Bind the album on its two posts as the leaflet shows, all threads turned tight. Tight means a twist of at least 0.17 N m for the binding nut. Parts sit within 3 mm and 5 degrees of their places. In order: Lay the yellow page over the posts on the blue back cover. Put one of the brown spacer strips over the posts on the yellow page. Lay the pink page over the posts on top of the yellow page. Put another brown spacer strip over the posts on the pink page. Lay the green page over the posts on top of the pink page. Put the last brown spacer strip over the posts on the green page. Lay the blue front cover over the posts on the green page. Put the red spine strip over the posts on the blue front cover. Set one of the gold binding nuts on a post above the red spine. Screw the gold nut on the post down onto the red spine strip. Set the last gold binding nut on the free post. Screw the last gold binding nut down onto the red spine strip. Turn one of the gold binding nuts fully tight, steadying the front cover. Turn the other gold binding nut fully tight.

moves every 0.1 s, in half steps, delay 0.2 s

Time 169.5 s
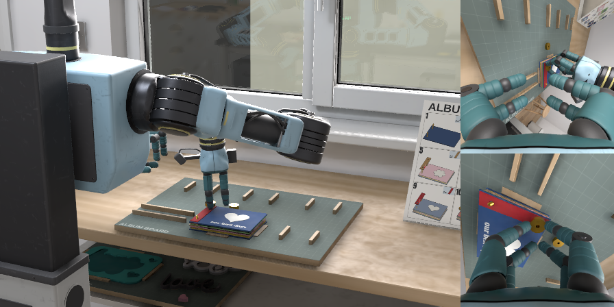C517 R491659677507600499517500599018t518484631i519518631m481508628r481494628e535604618 L456644700573562470555422471028t519522609i519478609m481478609r481522609e342615696

R485498483500644500500e487532495
R483500484500644500500e487532495
R481500488500644500500t500506498i500490497m500499500r500501500
R480500492500644500500m500500499
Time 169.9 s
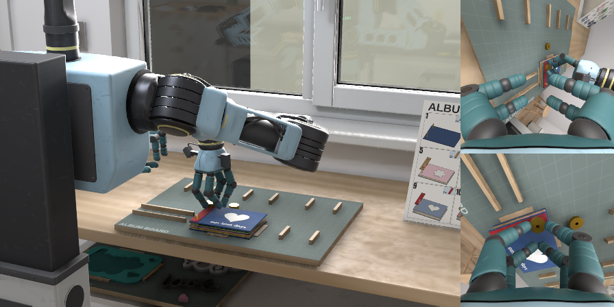C517 R489659674504600494582500557018t518484631i519518631m481508628r481494628e533609617 L456644700573562470555422471028t519522609i519478609m481478609r481522609e342615696

R478500495499644502500i500491497m500501500r500499500
R478500500499642502500
R479500504500642500500
R482500508500644500500i500490497m500499500r500501500
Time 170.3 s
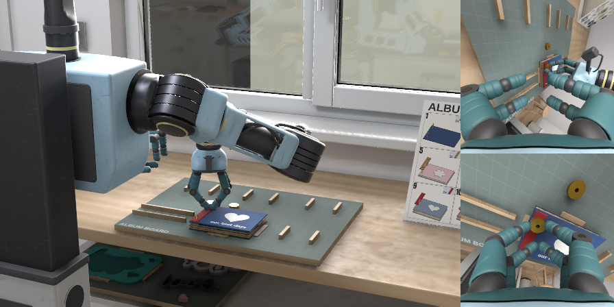C517 R486659673498600492598500481018t518484631i519518631m481509628r481493628e531613616 L456644700573562470555422471028t519522609i519478609m481478609r481522609e342615696

R483500510500644500500t500507498i500488496m500497499r500503499
R486498514500644500500t500508498e481532494
R489498515500644500500
R495500517500644500500t500507498i500489497
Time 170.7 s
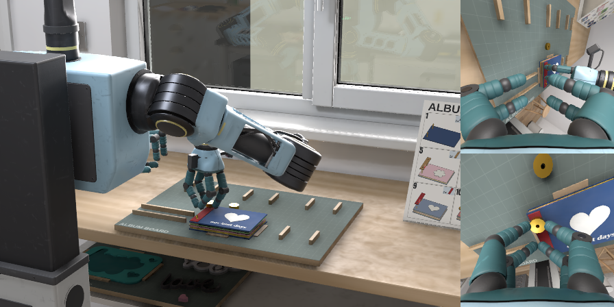C517 R483659675493600496555500416018t518483631i519518631m481508628r481494628e529617615 L456644700573562470555422471028t519522609i519478609m481478609r481522609e342615696

R499500519500644500500t500506498i500491497m500500501r500499500e490514498
R503500519502644501500t500505498i500493498m500502501r500498501e492510499
R506500518502644501500t501504498i499494498m500503501r500497501
R508500516502644501500t501503499i499495499m500504501r500496501
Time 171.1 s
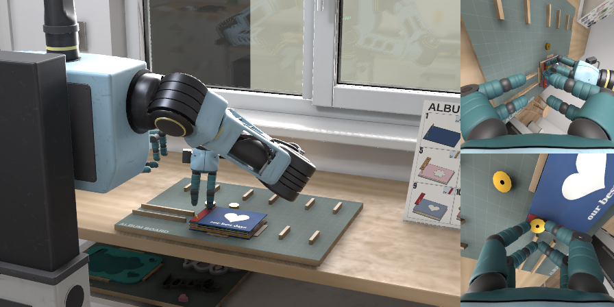C517 R483659679493600503468500405019t518483631i519518631m481509629r481493629e526620615 L456644700573562470555422471028t519522609i519478609m481478609r481522609e342615696

R514498514499644502500i499495499r500497501e493508501
R517500511499644502500t500506498i499491497m500498499r500502499e497502501
R519498508500644500500t500509497i499487496m500493497r500507497e504494502
R521500502500642500500r500508497e506492502
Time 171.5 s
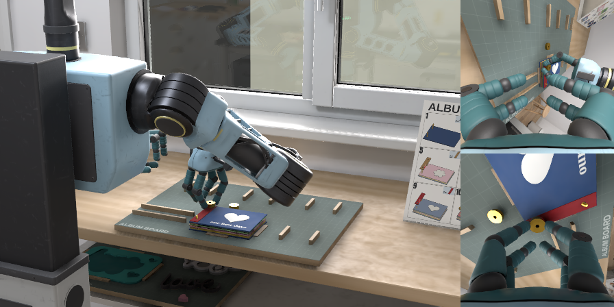C517 R485659682496600507414500449019t519483631i519518631m481511629r481490629e525622614 L456644700573562470555422471028t519522609i519478609m481478609r481522609e342615696

R520498499500642500500t500509497e504494502
R519500495500644500500t500508497m500497499r500503499e498504499
R518500492502636501500t500507498i499489497m500498500r500501500e488516497
R512500492502600501500i499490497m500499500
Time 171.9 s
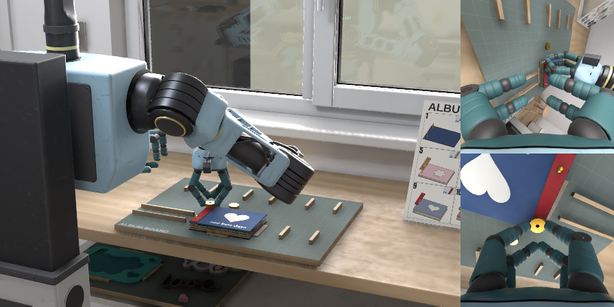C517 R488659682502600507403500526018t519483631i519518631m481508628r481495628e525622614 L456644700573562470555422471028t519522609i519478609m481478609r481522609e342615696

Rt500506498i499491497m500500501r500499500
R502500496500522500500t500505498i499492497m500501500r500499500
Rt500505499i499493498m500502501r500498501
Rt500504499i499494498r500498501
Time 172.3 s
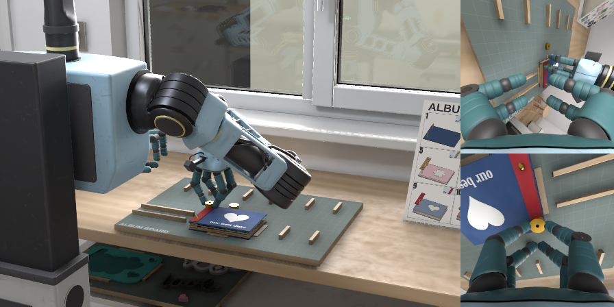C517 R490659681505600506423500564018t519483631i519518631m481508629r481493628e524624614 L456644700573562470555422471028t519522609i519478609m481478609r481522609e342615696

Rt500505499i499492498m500501500r500499500
Rt500506498m500499499r500500499 Lt500502503i500498503m500498503r500502503
Lt500511513i500489513m500489513r500511513
Ri499492497r500501500 Lt500525520i500473521m500473521r500527521
Lt500538518i500464519m500464519r500536519
Lt500533510i500466511m500466511r500534511
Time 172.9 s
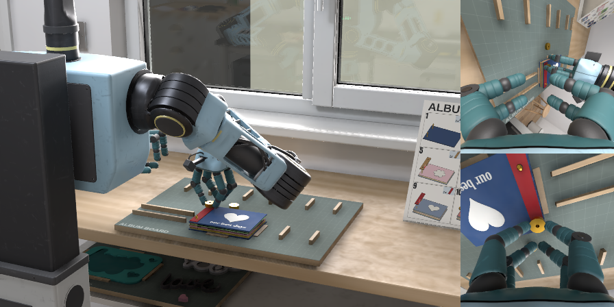C517 R490659681505600506424500565019t518483631i519518631m481509628r481492628e524624614 L456644700573562470555422471039t519528617i519473616m481473616r481527616e342615696

Li500480504m500480504r500520504
Lt500508500i500488500m500488500r500512500
hold
hold
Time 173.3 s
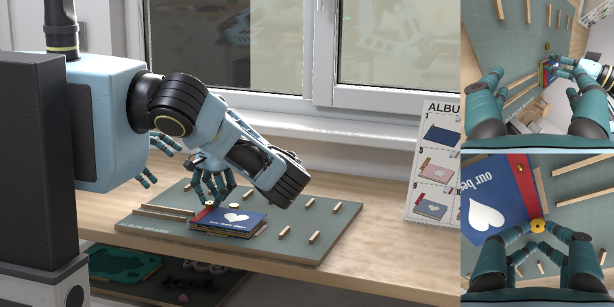C517 R490659681505600506424500565019t518483631i519518631m481509628r481493629e524624614 L456644700573562470555422471111t519565631i519438632m481438631r481562631e342615696

Rt500503499i500496499 Lt500488500i500511500m500512500r500488500
R498498499500492500500t500500501i500500501 Li500512500r500488500
R493498501500454500500t500498500i500502500m500502500r500498500 Lm500512500r500488500
R487498505500408500500t500496500i500504500m500505500r500495500 Lt500490499i500509499m500511499r500490499
